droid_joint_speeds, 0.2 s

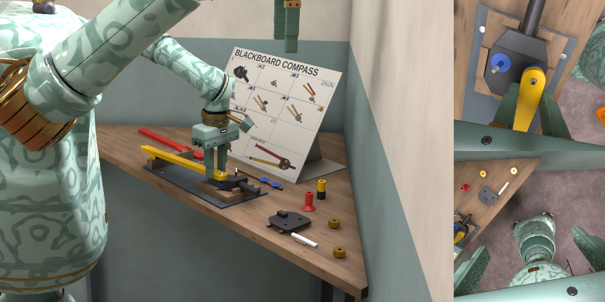R joints 140 17 -105 76 -94 124 -161, 472 -86 444, 0 0 -100, -10 -100 0, 110. L joints 90 61 -104 116 103 -89 27, 412 292 60, 0 2 -100, -83 -56 -1, 27. Torso joints 327. Base. Camera 169 -1223 662, 17 93 -34, 98 -17 0

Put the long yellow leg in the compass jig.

[0.00, 0.00, 0.00, 0.00, 0.00, 0.00, 0.00, 0.00, -0.01, 0.00, 0.00, 0.00, -0.02, 0.02, 0.01, 0.83, 0.000, 0.000, 0.000, 0.00]
